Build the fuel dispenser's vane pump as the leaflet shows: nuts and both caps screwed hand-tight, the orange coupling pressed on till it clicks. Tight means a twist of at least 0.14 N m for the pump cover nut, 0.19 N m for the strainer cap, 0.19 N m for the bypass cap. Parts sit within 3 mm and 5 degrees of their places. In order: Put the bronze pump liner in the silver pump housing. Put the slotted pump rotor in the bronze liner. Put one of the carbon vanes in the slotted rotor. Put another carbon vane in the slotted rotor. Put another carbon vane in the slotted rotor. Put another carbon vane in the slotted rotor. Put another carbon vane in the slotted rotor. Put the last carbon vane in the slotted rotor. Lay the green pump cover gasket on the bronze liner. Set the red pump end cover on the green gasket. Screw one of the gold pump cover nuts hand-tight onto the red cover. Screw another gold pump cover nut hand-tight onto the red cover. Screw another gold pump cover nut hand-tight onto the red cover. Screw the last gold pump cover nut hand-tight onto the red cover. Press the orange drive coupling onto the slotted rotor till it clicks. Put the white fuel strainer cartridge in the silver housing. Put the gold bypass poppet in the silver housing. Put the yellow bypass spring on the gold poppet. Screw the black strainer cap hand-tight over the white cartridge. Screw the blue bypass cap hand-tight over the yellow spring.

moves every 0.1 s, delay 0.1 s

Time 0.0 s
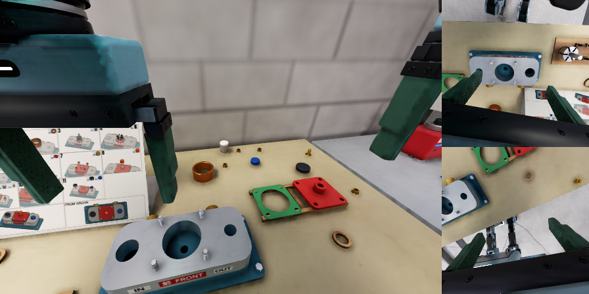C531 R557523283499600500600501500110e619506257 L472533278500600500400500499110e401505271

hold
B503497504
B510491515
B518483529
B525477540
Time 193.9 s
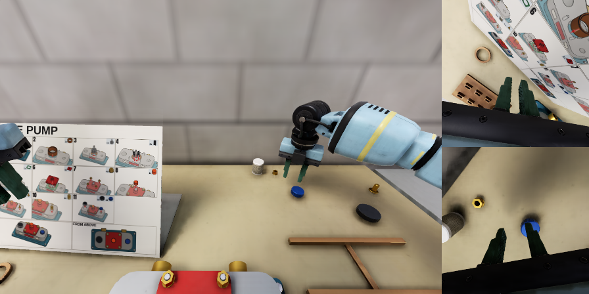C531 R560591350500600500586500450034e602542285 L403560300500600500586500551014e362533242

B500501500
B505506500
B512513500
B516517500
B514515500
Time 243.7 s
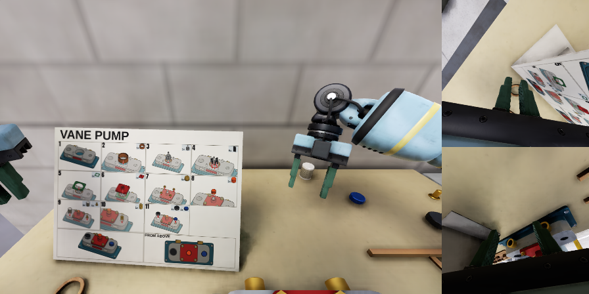C531 R554574320477588458588500452060e609541281 L403560300500600500586500551014e362533242

R518507534510495495500e488484504
R520508534510495495500e488493506
R521508534510495495500
R520508534511494496500
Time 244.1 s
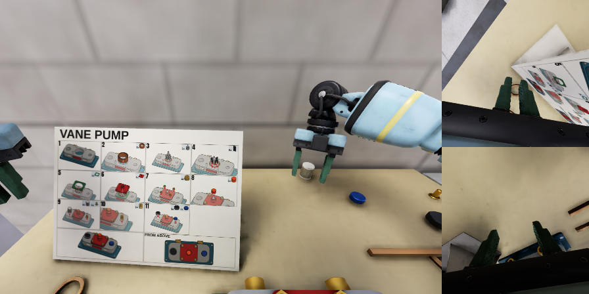C531 R562577335486594469591500459060e604535283 L403560300500600500586500551014e362534242

R521509534511494496500
R522508533510495496500
R522509533510495496500
R523509532511494496500
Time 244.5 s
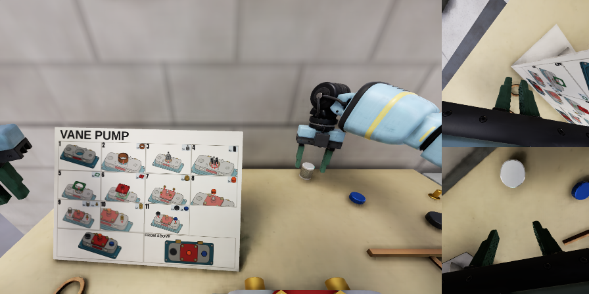C531 R571581350494598483594500466060e599535286 L403560300500600500586500551014e362533242

R523509531511495497500
R520510527509496497500
R516510522507496498500
R508507513505497499500
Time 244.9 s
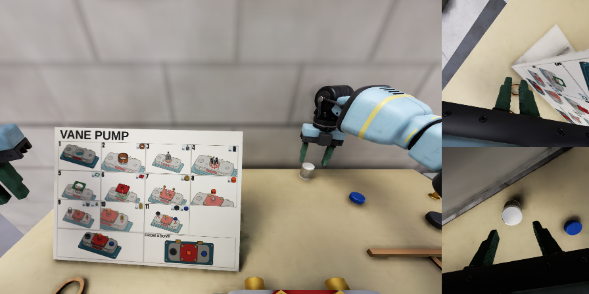C531 R581584362499600496596500473060e594537288 L403560300500600500586500551014e362533242

hold
hold
hold
R497507501
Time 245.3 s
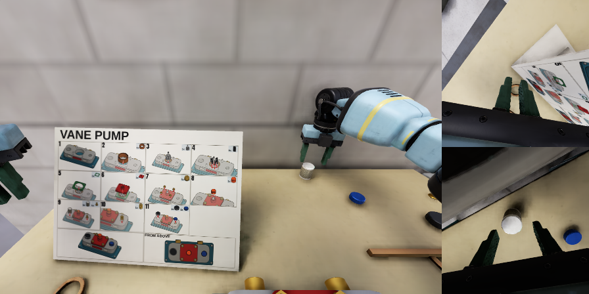C531 R582586364499600500597501475060e593538289 L403560300500600500586500551014e362534242

R495513501501501499500
R495515501
R498512500500500500500
R500507500
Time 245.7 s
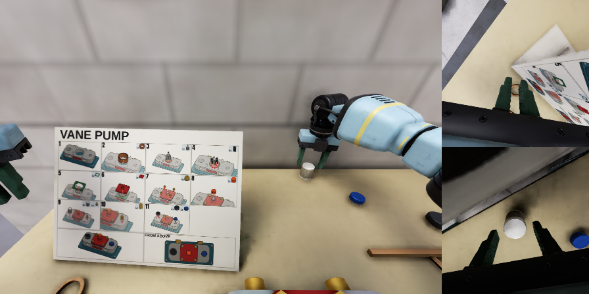C531 R580591364500600500596500474060e594540289 L403560300500600500586500551014e362533242

hold
hold
R500500500500500500460
R500500500500500500460
R500500500500500500460
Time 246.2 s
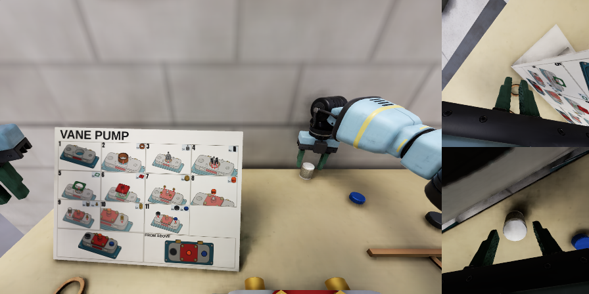C531 R580592364500600500597500474059e594541289 L403560300500600500586500551014e362533242

R499500500500500500460
R500500500500500500490
R500500500500500500490
R500500500500500500490
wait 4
R495492493
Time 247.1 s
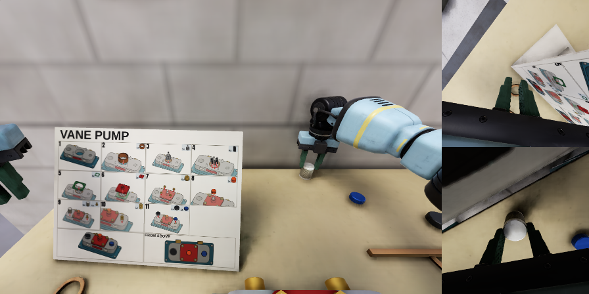C531 R580592364500600500597500474039e594541289 L403560300500600500586500551014e362533242

R490483484500499500500
R483479472500498500500
R476481463499497501500
R472482459499497501500e524488484
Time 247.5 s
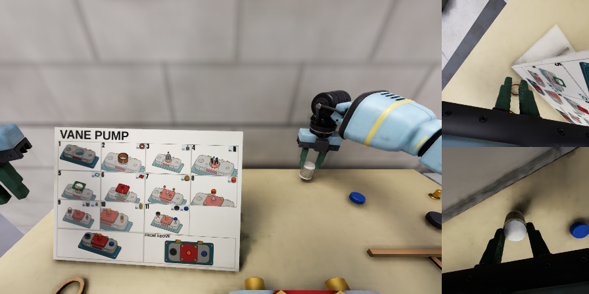C531 R576586358501600501597500476039e601537285 L403560300500600500586500551014e362533242

R470483460499497501500e516487488
R468484460499497501500e512487489
R468484461499497500500e507491493
R467485462499497500500e502491496
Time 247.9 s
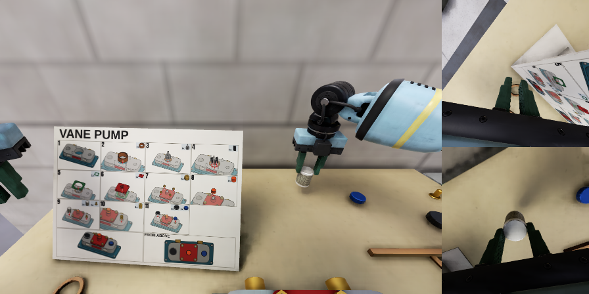C531 R563578340500600501598500480039e610531279 L403560300500600500586500551014e362533242

R466486462499497501500
R464485463499497501500
R463485464499497500500
R462486466499497500500
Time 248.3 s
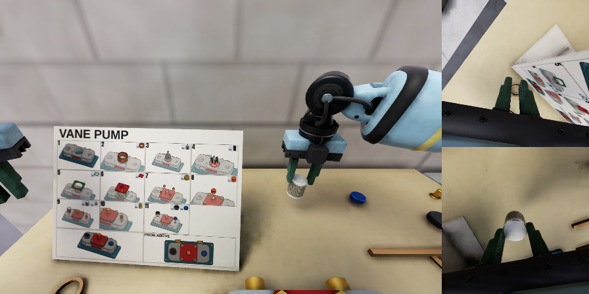C531 R548571323500600500599500485039e609527278 L403560300500600500586500551014e362533242

R461487467500497500500
R460488467500497501500e480484506
R459489468499497501500
R458490469499496500500
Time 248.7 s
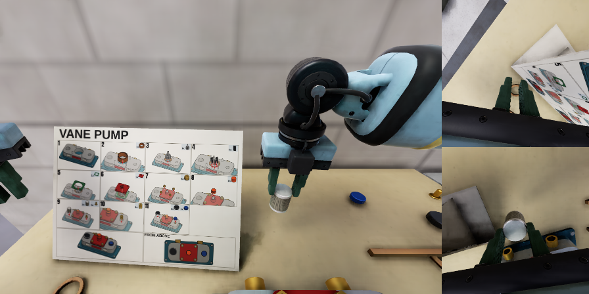C531 R532565308500600500599500489039e602522280 L403560300500600500586500551014e362533242

R457492471500496500500
R457494472500497501500e467487507
R456496472499497501500e463487506
R455500474500497500500
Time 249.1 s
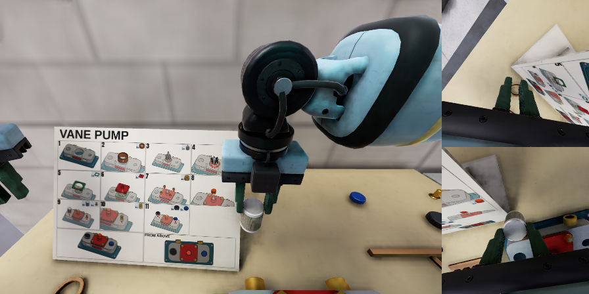C531 R513562295500600500600500495039e588516284 L403560300500600500586500551014e362533242

R457506477500497500500
R468513483
R481517490500498501500
R493512496
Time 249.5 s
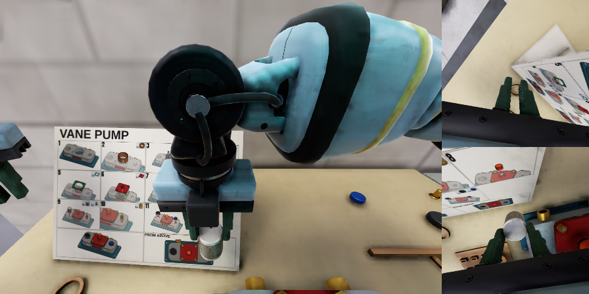C531 R495564285501600500600499499039e572514286 L403560300500600500586500551014e362533242

hold
R500500500
hold
B499499500
B492495500
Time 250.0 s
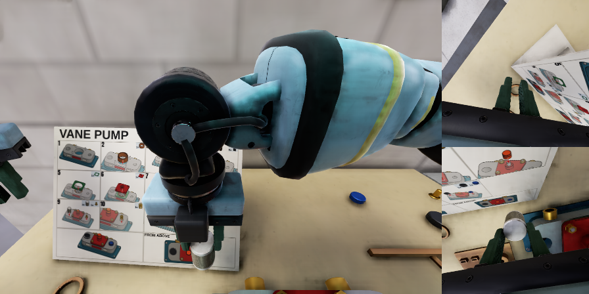C531 R493567284500600500600500500039e570515287 L403560300500600500586500551014e362533242

B481487500
B469479500
B461474500
B459473500
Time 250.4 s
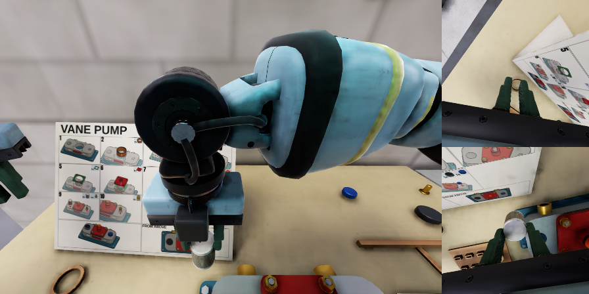C531 R493567283500600499600500500039e571515287 L403560300500600500586500551014e363533241

B464476500
B475483500
B488492500
hold
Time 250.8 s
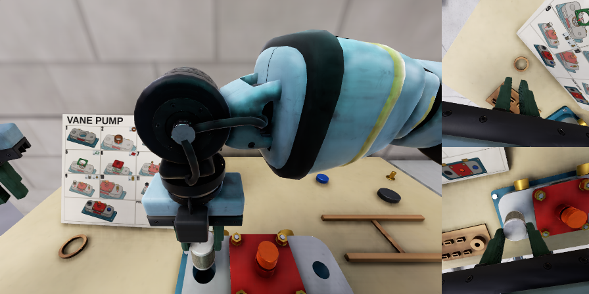C530 R493567284499600500600501500039e570515288 L403560300500600501586500551014e362534243

R498501503
hold
hold
hold
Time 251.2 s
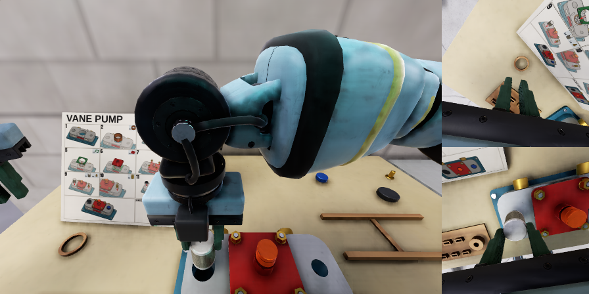C531 R493567284500600499600500500039e570515287 L403560300500600500586500551014e362533242

hold
hold
R499509498499500500500
R498517497498499500500
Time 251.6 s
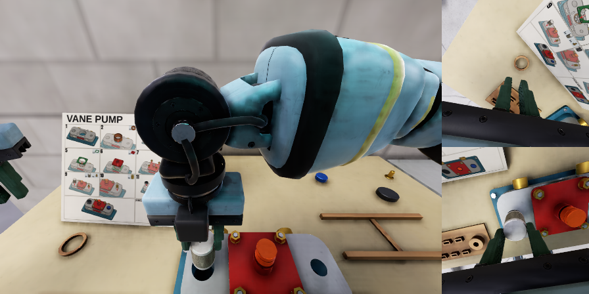C531 R493567284500600500600500500039e570515287 L403560300500600500586500551014e362533242

R498517498498499500500
R499513499
hold
R500502500
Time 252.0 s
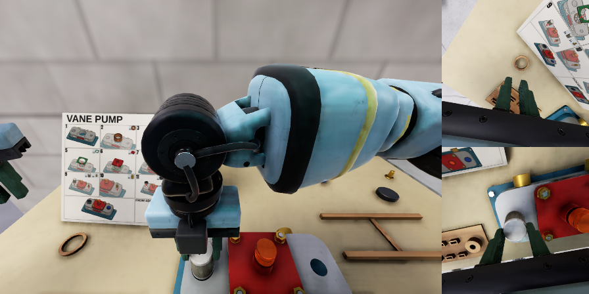C531 R493573283500600497600500501039e569519289 L403560300500600500586500551014e362533242

R500500500
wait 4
R500500501
hold
hold
R500510500
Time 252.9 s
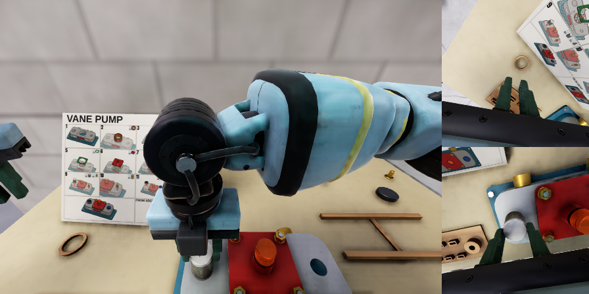C531 R493574283500600497600500501039e569520289 L403560300500600500586500551014e362533242

R500520500
R500523500
R500520500
R500513501
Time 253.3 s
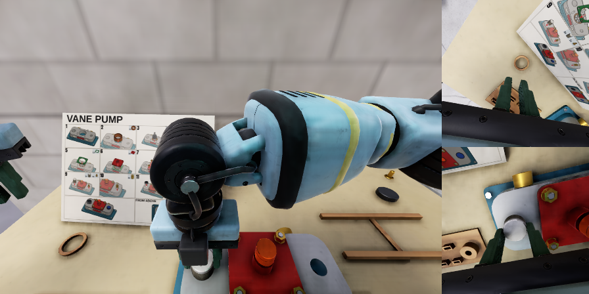C531 R493581283500600497600500501039e569523290 L403560300500600500586500551014e362533242

R500505501500500500510
R500501501500500501507
hold
hold
